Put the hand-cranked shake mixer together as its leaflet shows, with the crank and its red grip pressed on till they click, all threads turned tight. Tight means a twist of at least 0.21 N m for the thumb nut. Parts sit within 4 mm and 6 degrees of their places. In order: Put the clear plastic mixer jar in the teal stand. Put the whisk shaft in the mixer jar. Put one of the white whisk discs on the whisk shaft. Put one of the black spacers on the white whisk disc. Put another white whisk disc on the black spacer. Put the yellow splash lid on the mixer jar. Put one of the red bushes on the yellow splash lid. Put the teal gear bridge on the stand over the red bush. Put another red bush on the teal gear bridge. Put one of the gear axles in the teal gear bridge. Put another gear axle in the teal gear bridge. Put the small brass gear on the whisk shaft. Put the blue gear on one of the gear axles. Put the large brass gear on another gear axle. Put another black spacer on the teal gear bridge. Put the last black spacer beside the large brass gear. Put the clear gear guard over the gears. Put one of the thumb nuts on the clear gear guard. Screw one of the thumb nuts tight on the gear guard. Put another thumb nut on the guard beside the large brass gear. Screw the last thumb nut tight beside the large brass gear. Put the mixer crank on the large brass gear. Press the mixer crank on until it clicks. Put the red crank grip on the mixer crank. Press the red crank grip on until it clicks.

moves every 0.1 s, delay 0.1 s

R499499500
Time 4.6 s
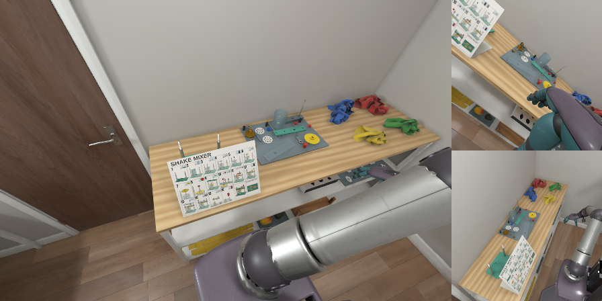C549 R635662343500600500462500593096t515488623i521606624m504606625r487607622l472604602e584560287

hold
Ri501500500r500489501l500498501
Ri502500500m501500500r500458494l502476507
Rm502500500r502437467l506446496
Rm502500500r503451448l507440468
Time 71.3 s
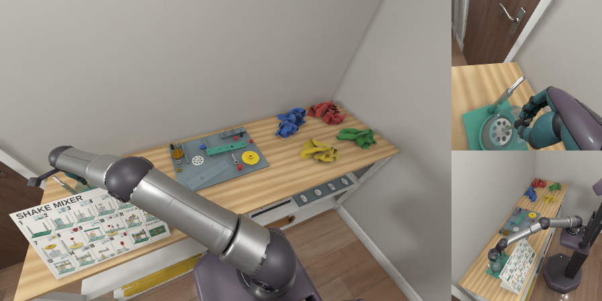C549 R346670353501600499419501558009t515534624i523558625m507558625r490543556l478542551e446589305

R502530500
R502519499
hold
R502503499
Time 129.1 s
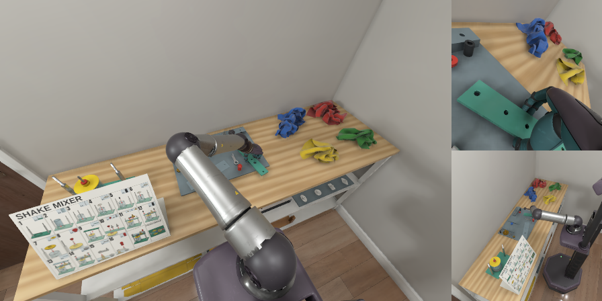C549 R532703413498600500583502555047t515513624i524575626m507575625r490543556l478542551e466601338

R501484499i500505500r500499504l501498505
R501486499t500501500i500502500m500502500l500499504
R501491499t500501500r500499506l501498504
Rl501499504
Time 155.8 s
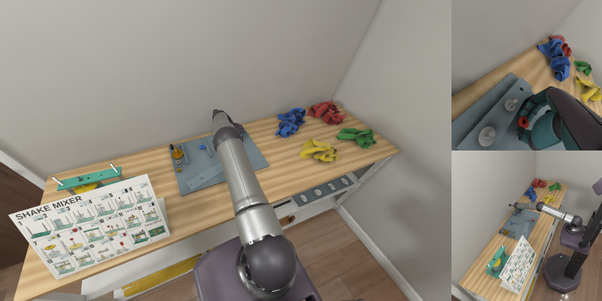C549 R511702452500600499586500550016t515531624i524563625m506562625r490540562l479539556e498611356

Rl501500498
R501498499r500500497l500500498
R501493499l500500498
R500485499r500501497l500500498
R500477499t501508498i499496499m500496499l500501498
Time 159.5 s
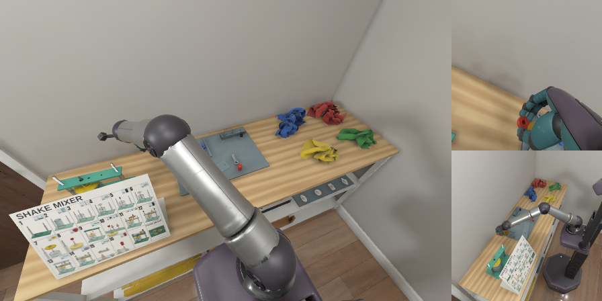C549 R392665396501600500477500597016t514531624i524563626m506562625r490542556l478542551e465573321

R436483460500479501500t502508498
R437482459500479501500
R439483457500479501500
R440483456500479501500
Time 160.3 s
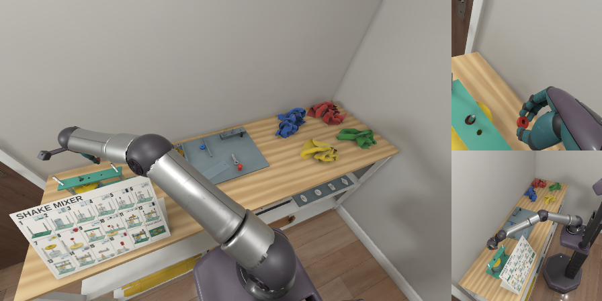C549 R354655368501600500437500577016t515531624i524563626m506562625r490542556l478542551e454583315

R470490460500486501500
R483493474500491501500
R492496485
Rt500508498i498495498m500497499
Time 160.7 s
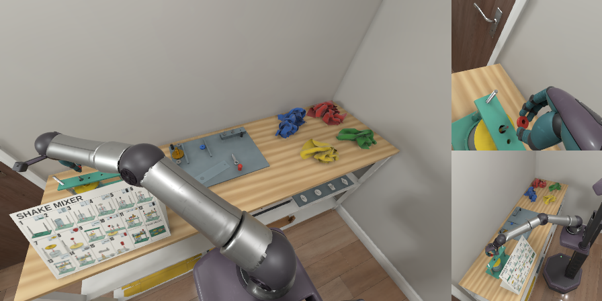C549 R346652358500600500428500569016t515531624i524563626m506562625r490542556l478542551e451585312

hold
hold
hold
hold
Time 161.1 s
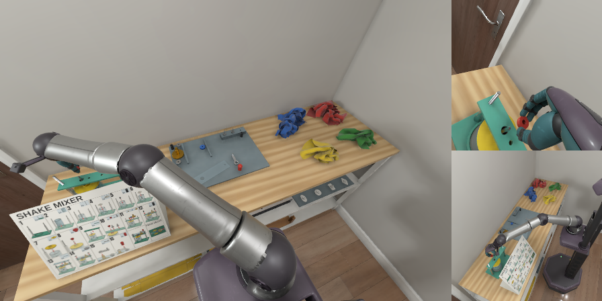C549 R346652358500600500427500569017t515531624i523563625m506562625r490542556l478542551e451586312

hold
hold
R503499499
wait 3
R502498500
hold
hold
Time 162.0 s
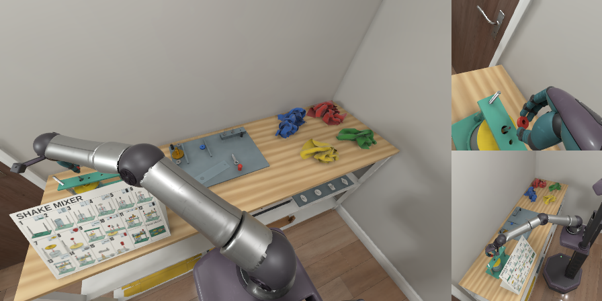C549 R346652358500600500427500569017t515531624i523563625m506562625r490542556l478542551e451585312

R502501494
R502503489501500500500
R502505487
R502506488
R502506492
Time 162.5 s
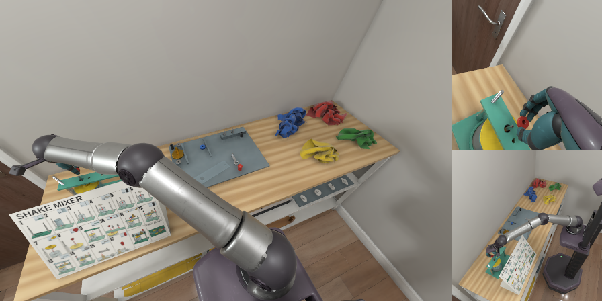C549 R346653355500600501427499569017t515531624i523563625m506562625r490542556l478542551e451583311

R502506495
R502508498
R502510499
R502513499
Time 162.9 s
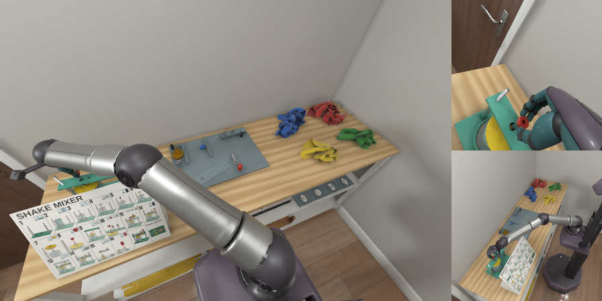C549 R346656354500600501427499569017t515531624i523563625m506562625r490542556l478542551e451584310

R502514499
R502515498
R502515498e497510504
hold
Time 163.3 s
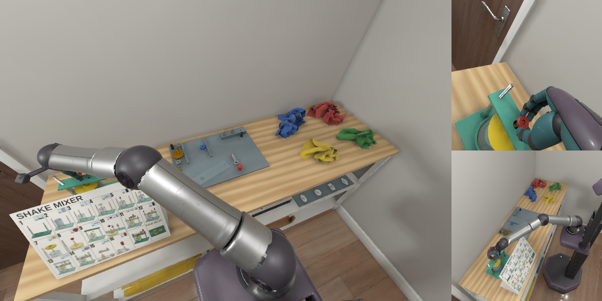C549 R346661354500600501427499569017t515531624i523563625m506562625r490542556l478542551e450585311

R501505499500500500500
hold
Rt500509497r500501499
hold
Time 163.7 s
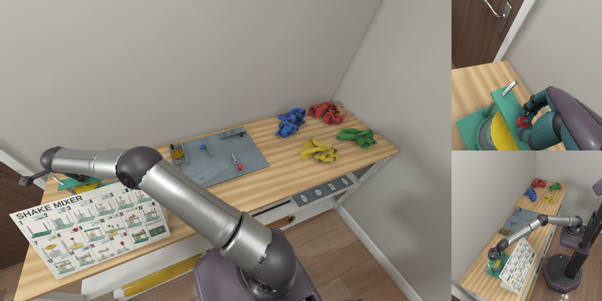C549 R346663354500600501427500569017t515531624i523563625m506562625r490542556l478542551e450586311

hold
R502498499t500505499i500497499m500498499
R502497499t500500501i500499500m500499500
R502496499t500498500i500502500m500502500
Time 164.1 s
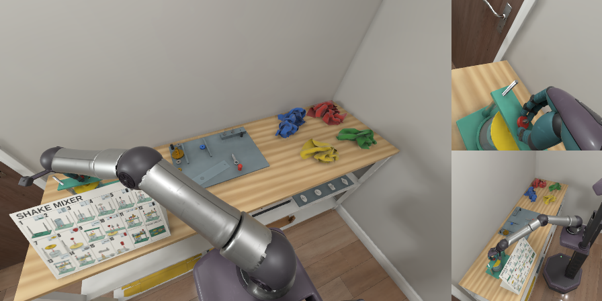C549 R346663353500600501427500569017t515530624i523563625m506562625r490543556l478542551e450586311

R502495500t500496500i500505500m500504500
R502491500t500495500i500506500m500507500r500498502l500499501
R501485499i500504500m500505500r500497504l501497503
R501480499r500498507l501498505
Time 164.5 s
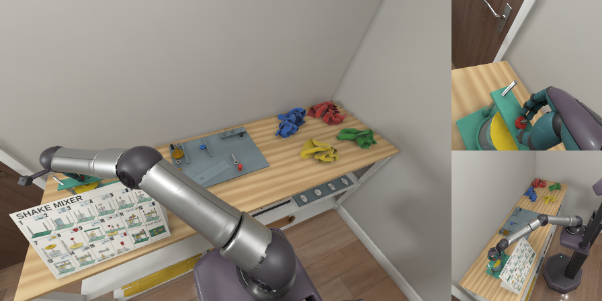C549 R346661354500600501427499569027t514526624i523568625m506568625r490542557l478541552e451585311

R502479499l500499503
R502484499r500500503l500500502
Rr500500502l500500502
Rr500500502
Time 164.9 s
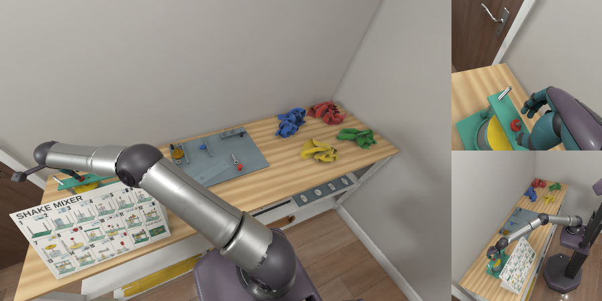C549 R346656354500600501427499569030t514524625i523569625m506569625r490540563l478539556e451584311

Rr500500502l501500502
Rr500500502l501500502
hold
Rl500500501
Rt501497501i500505502m500496498
Rt500486502i498517503m499483486
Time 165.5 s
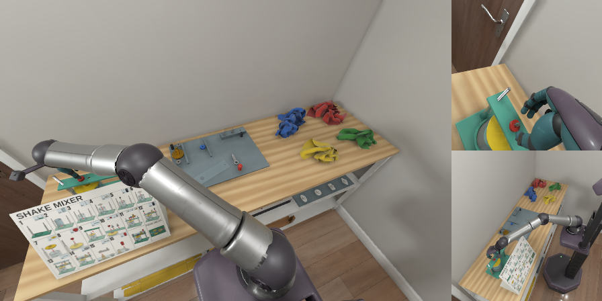C549 R346655354500600501427499569031t515523625i523571626m506568625r490540566l479539559e452583311

Rt500473500i494528500m499476469
Rt500470497i493528496m500480461
Rt500478497i494518496m501494470
Rm501499485
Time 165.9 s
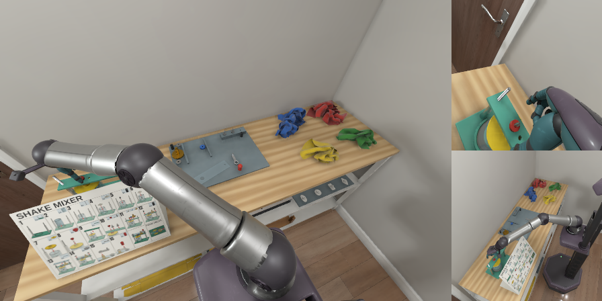C549 R346655354500600501427499569066t515492624i516603624m505543583r490540566l478539559e452583311

Rm501499494
Rt501499500m500499495
R502497500t501509501i500495501m500500496
R506486502500502500500t500516501i500489502
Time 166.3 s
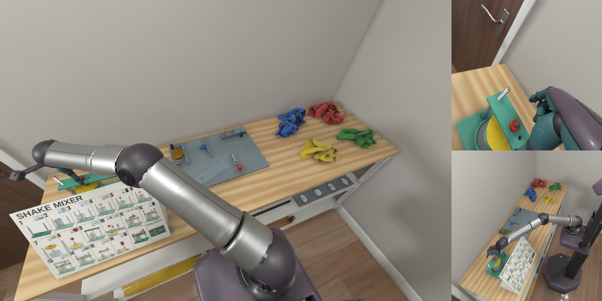C549 R346655354500600501427500569069t515489623i515604624m506543575r490540566l478539559e452583311

R513473507500504500500t500514501i500486501
R527467517500507500500i500487494
R542469527500509500500i500489489
R554478536500510500500t500500497i501489483
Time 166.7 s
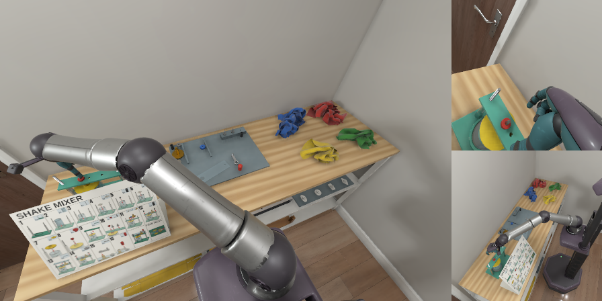C549 R352647358500600501431499573045t515504625i515584619m506543575r490540566l478539559e456576312

R561488540500510500500t500505493i501490488
R564498542500510500500t500511485i501490494
R564504542500511500500t500510484i500497499
R564509542500511500500t501509489i501496500
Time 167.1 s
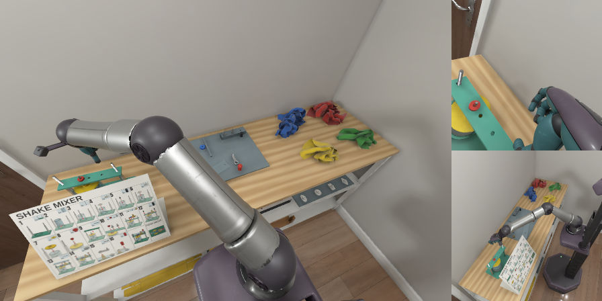C549 R371645371500600501440499580028t516515611i517572608m506543575r490540566l478539559e467565315

R564512542500511500500t501507497i500499500e527485514
R564514542499511500500t499500501i500496499m500500499r500500499e526489515
R564516542499511500500t500501499i500499500r501500500
R563518542500510499500t501503498r501500500
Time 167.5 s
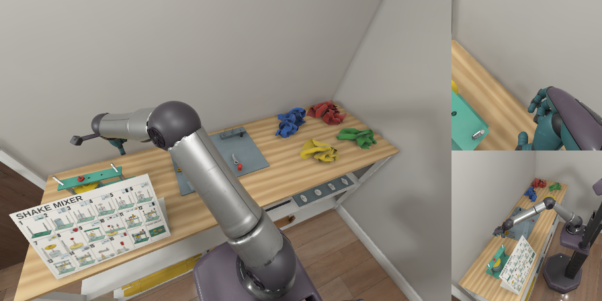C549 R390650385500600500450500587023t516519608i517570607m506543574r490540566l478539559e475560319

R563519541500510500500t500503498i500498500r500500499
R563519541500510500500t501503500i500501500m500500501r499500500
R563520541500511500500i500501500
R562521541500511500500
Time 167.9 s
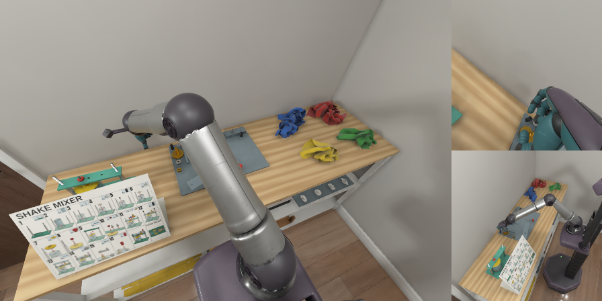C549 R409656398500600500460500592019t517523607i517570608m506543574r490540566l479539559e481559323

R562522541500511500500
R562523541500511500500
R562523541500511500500
R562523541500510500500e518513524
